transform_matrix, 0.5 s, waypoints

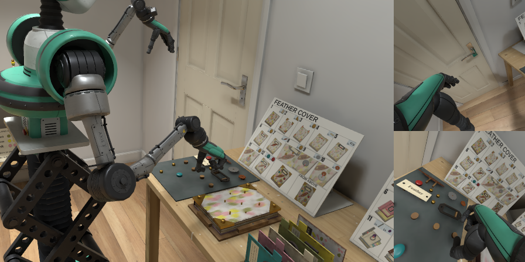R 448 -255 51, -1 0 -100, 98 -21 -1, 22, tips 17 21 107, 17 73 108, 6 43 74, -9 41 66, -21 39 59. L 537 259 382, 0 0 -100, -100 0 0, 96, tips 15 12 123, 21 -106 124, 4 -106 125, -13 -107 122, -28 -104 102. Base. Camera -260 -1100 651, 56 74 -38, 81 -58 7
right matrix: 0.213 0.977 -0.013 0.448 0.977 -0.213 0.005 -0.255 0.002 -0.014 -1.000 0.051; gripper: 0.022; thumb: 0.017 0.021 0.107; index: 0.017 0.073 0.108; middle: 0.006 0.043 0.074; ring: -0.009 0.041 0.066; little: -0.021 0.039 0.059
left matrix: -0.001 -1.000 -0.002 0.537 -1.000 0.001 0.001 0.259 -0.001 0.002 -1.000 0.382; gripper: 0.096; thumb: 0.015 0.012 0.123; index: 0.021 -0.106 0.124; middle: 0.004 -0.106 0.125; ring: -0.013 -0.107 0.122; little: -0.028 -0.104 0.102
base: 0.000 0.000 0.000

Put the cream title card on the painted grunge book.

right matrix: 0.122 0.992 -0.011 0.526 0.992 -0.122 0.015 -0.115 0.013 -0.013 -1.000 0.040; middle: 0.006 0.044 0.074; little: -0.021 0.038 0.059
left matrix: -0.001 -1.000 -0.003 0.537 -1.000 0.001 0.000 0.259 0.000 0.003 -1.000 0.382
